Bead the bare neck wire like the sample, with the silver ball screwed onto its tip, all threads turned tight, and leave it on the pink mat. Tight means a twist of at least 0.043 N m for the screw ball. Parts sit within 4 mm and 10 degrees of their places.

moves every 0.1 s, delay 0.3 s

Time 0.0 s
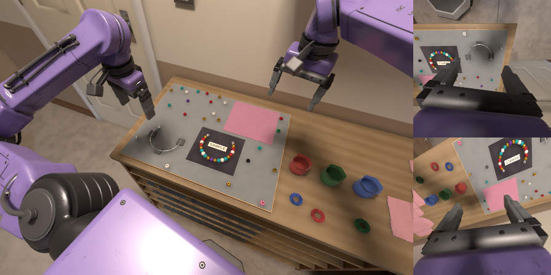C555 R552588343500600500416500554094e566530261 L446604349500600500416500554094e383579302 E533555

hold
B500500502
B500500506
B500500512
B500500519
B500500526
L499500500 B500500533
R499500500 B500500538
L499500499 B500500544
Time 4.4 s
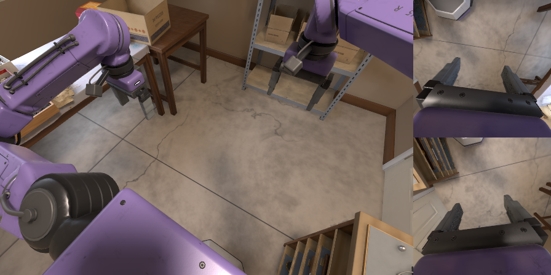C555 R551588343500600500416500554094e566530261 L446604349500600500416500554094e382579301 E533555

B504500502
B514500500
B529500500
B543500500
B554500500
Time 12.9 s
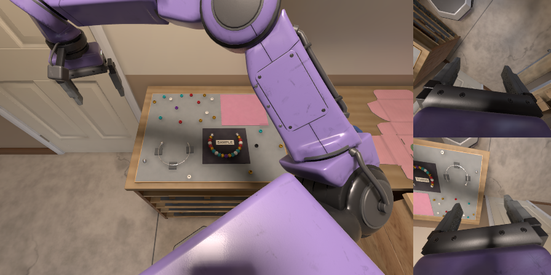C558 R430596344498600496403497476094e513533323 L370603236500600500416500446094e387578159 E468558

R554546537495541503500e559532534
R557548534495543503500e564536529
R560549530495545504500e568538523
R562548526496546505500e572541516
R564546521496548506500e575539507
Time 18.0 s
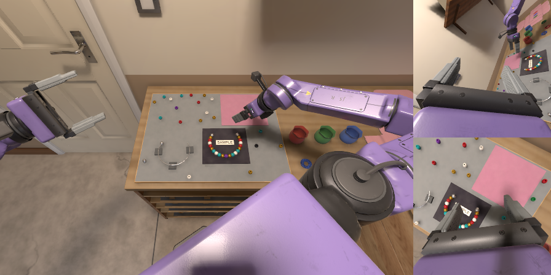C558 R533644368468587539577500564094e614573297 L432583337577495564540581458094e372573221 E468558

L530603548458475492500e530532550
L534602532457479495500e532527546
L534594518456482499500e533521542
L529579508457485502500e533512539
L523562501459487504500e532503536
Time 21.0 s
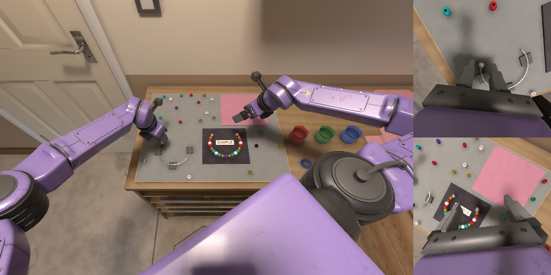C558 R533644368468587539577500564094e614573297 L451666352511598518586500448034e412586270 E468558

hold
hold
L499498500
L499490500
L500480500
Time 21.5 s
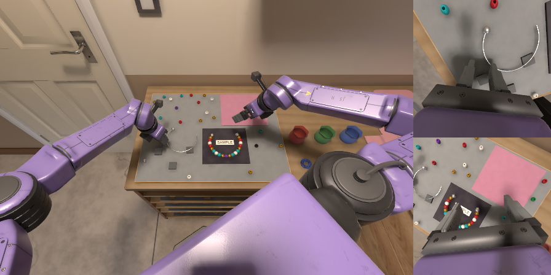C558 R533644368468587539577500564094e614573297 L451667352511598518586500448034e412586270 E468558

L500472500
L500471499
L500479500
L500489500
hold
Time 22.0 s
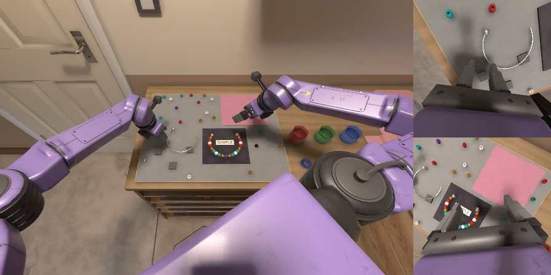C558 R533644368468587539577500564094e614573297 L451659352511598518586500448034e410582269 E468558

hold
hold
hold
B500500495
B500500482
R501500500 L501500500 B500500463
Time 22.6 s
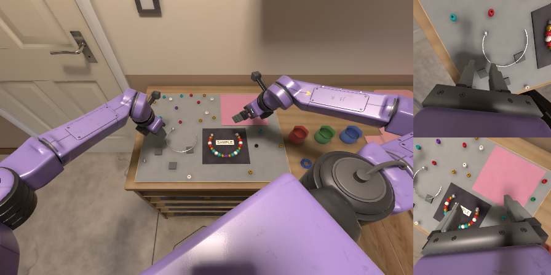C558 R533644368468587539577500564094e614573297 L451657352511598518586500448034e410580269 E468558

B500500446
R503500500 L503499500 B500500437
R503500499 B500500437
B500500444
B500500458
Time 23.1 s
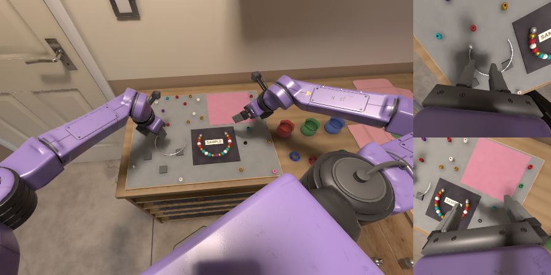C558 R533644368468587539577500564094e614573297 L451657352511598518586500448034e410580269 E468558

R497499499 B500500477
R497500500
L498500500
R498500501
L499500499
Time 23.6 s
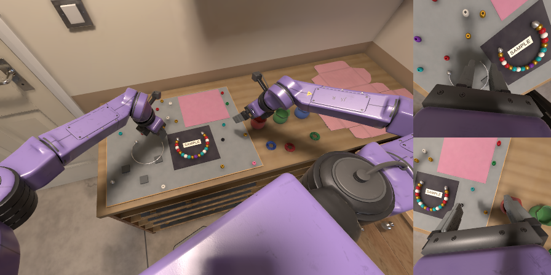C558 R533644368468586539577500564094e614573297 L451656352510598518586500448034e409580269 E468558

hold
hold
hold
L498500500
L490500501
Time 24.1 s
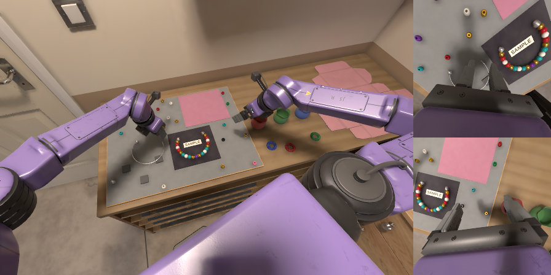C558 R533644368468587539577500564094e614573297 L451656352511598518586500448034e409580269 E468558

L480501501500501500500
L462502503
L448505504500502500500
L441511505500503500500
L443519504500503500500
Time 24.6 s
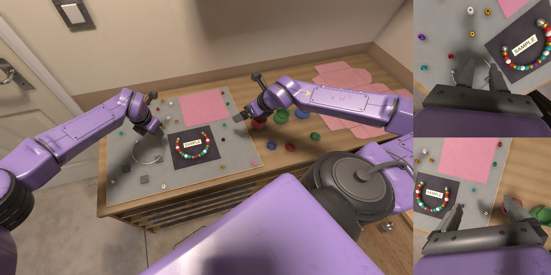C558 R533644368468587539577500564094e614573297 L445657352511598518585500448034e407580268 E468558

L459525502
L476526501500502500500
L490519500
L497510500
hold
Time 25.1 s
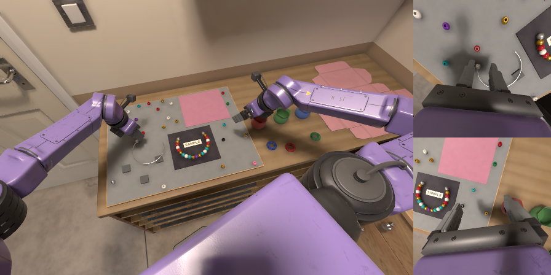C558 R533644368468587539577500564094e614573297 L426664354512598517583500445034e404585265 E468558

L500501500
hold
hold
L500507500500499500500
L500514500
L500519499
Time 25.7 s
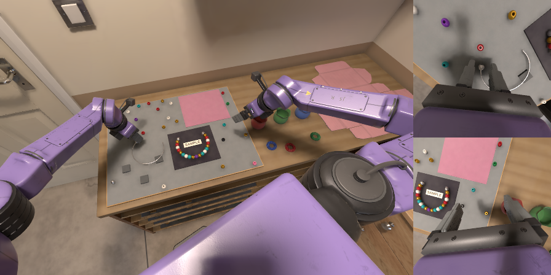C558 R533644368468587539577500564094e614573297 L425667354512598517583500444034e405587266 E468558

L500517499
L500511500
hold
hold
hold
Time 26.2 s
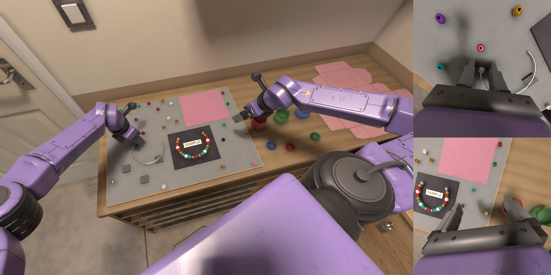C558 R533644368468587539577500564094e614573297 L425673353512598517583500445034e407590266 E468558

L500500500500500500466
hold
hold
hold
L500499499
L500491500
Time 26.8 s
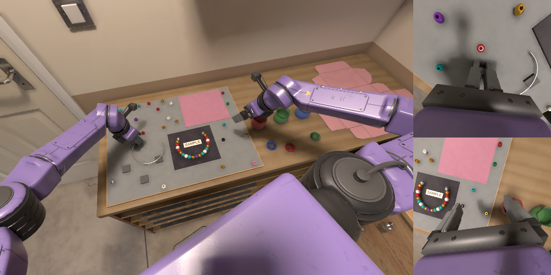C558 R533644368468587539577500564094e614573297 L425673354511598517583500445014e408590266 E468558

L501481500501500500500
L507469501506500500500
L515464501512500500500
L523464502518501500500
L529468502521501499500
L532472503523502499500
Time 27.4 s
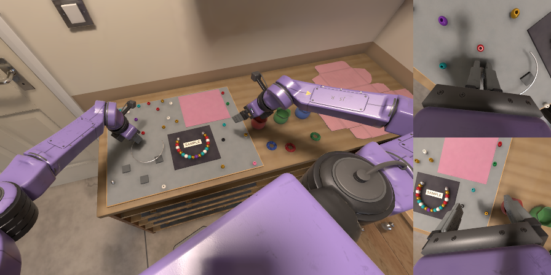C558 R533644368468587539577500564094e614573297 L426667354511597521583502445014e402585264 E468558

L533473503523502499500
L534474503524502499500
L534474502524502499500
L534475502524502498500e491510489
L535476502524502498500
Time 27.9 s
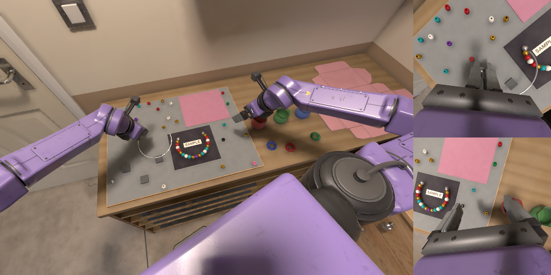C558 R533644368468587539577500564094e614573297 L438654355512587548582519447014e393581257 E468558

L536478502524501499500
L536479502524501499500
L537481501524501499500
L538482501525502499500
L539483500525502499500
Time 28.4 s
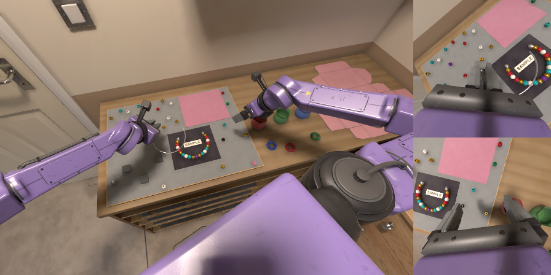C558 R533644368468587539577500564094e614573297 L452644356514566574582535454014e391587254 E468558

L539484499525501499500
L539485499525501499500
L537487499524501500500
L531489499520501500500
L524492499515501500500e518526496
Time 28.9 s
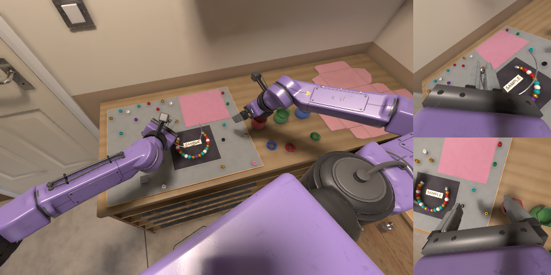C558 R533644368468587539577500564094e614573297 L468637356516537592581547466014e397602253 E468558

L514495499509501500500
hold
hold
hold
hold
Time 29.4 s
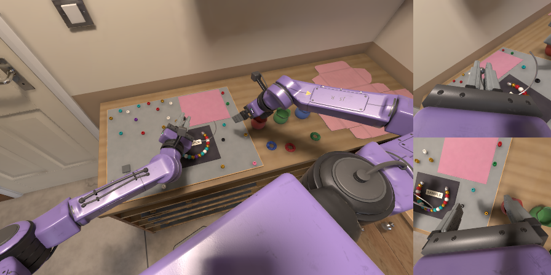C558 R533644368468587539577500564094e614573297 L478634356518515597581554477014e403611252 E468558

B500500504
B500500517
R499500500 L499500500 B500500536
B500500553
R497500500 L497500499 B500500563
R497499500 L497500499 B500500567
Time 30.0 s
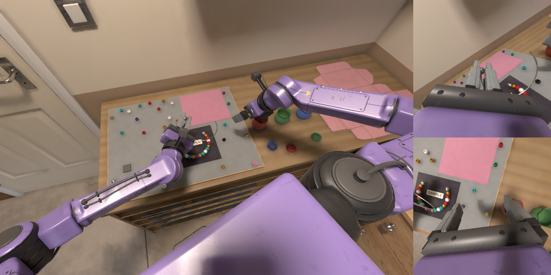C558 R533644368468586539577500564094e612573299 L478634356518514597581554477014e402611250 E468558

L499500499500499500500 B500500564
B500500555
B500500540
R502500500 B500500521
L502500500
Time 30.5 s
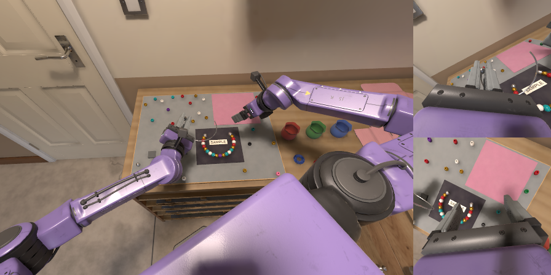C558 R533644368468587539577500564094e613573300 L478634356518514597581554478014e403611250 E468558

R503500499
R502500499
hold
hold
R498500500500500500460
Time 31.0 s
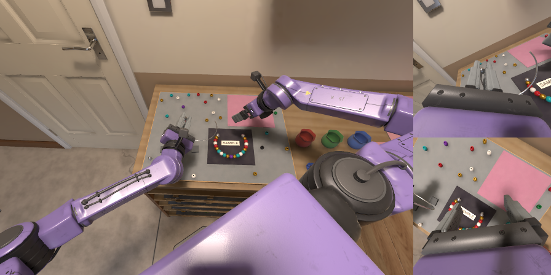C558 R533644368468587539577500564094e614573297 L479634356517514598581554478014e403612252 E468558

R495504504500500500460 L499500501
R489509509500499500460 L499499502
R479518517500499500476 L498499502
R470525523500498500500
R464532527500498500500
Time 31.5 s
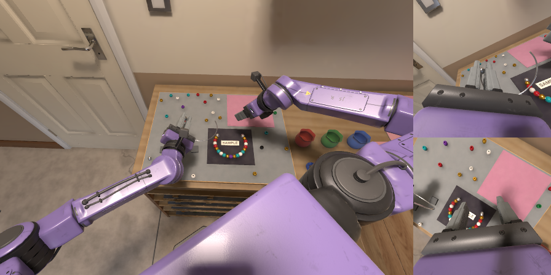C558 R532644369468587539577500564054e613573299 L478634356517514598581554478014e403612252 E468558

R462535529500497500500
R463537528500497500500 L500500500500501500500
R466537526
R472531521500498500500
R479524516
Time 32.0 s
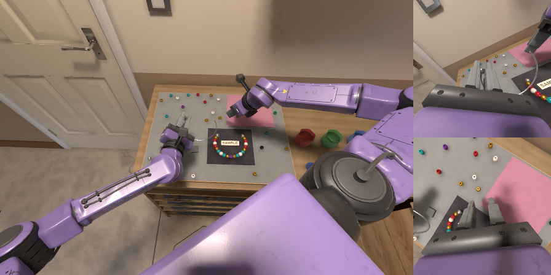C558 R520656378467587537575500566030e601575318 L478634356517514598581554478014e403611252 E468558

R488513509
hold
hold
R500500500
hold
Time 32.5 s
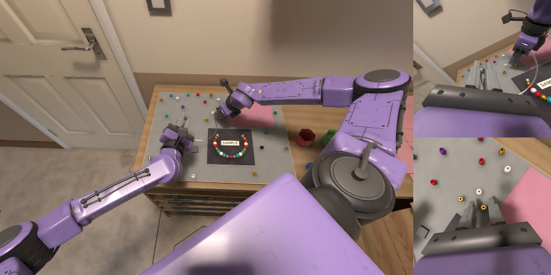C558 R510666386466587536573500568030e591578328 L478634356518514597581554477014e403611252 E468558

hold
R500506500
R500512500
R500516499
R500514500501499500500
R501510500
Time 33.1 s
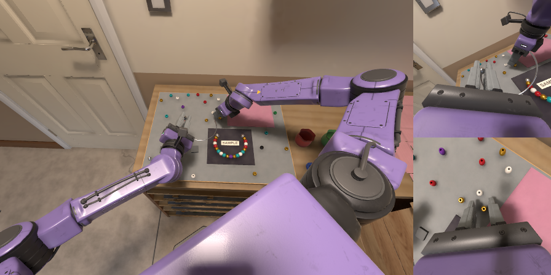C558 R510667386466587536574500568030e591578328 L478634356518514597581554477014e403611252 E468558

hold
R500501499
hold
R500500499500500500470
R500500500
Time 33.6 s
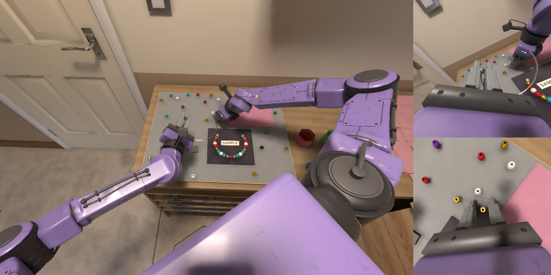C558 R510672386466587537573500568030e589579329 L478634356518514597581554477014e403611252 E468558

hold
hold
R500498500
R500490500
R499478499
R498462492497501497500
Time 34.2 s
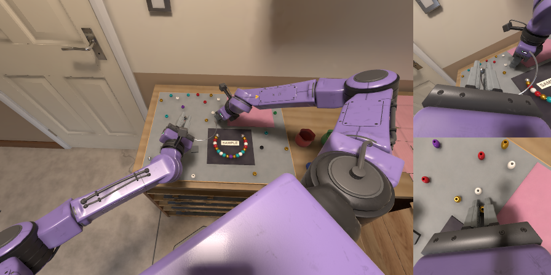C558 R510672386466587537573500568014e590579329 L478634356518514597581554477014e403611252 E468558

R496449484494501492500
R494441476491502488500
R492438470489502485500
R491439464488502483500e491486509
R490442460487502481500e483485513
